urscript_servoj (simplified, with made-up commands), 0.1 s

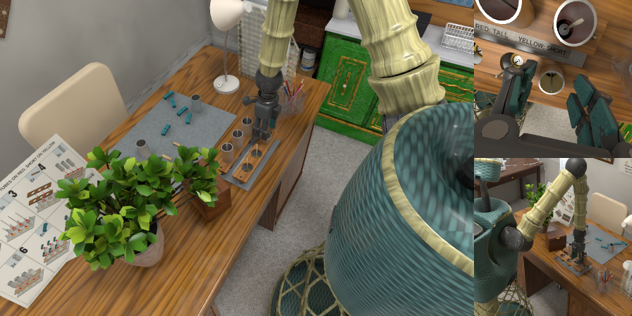R joints 145 17 -19 137 -30 -5 17, 457 -397 114, 0 0 -100, -21 -98 0, 54. Torso joints 646. Base. Camera 296 335 942, 21 -56 -80, -95 -32 -3
servoj([2.5368, 0.2926, -0.3270, 2.3994, -0.5275, -0.0864, 0.3031])
rq_move(131)
set_torso([0.646])
set_base([0.000, 0.000, 0.0000])

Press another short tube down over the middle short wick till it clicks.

servoj([2.6044, 0.3260, -0.3037, 2.3296, -0.5156, -0.2274, 0.2869])
set_base([0.000, 0.000, -0.0003])
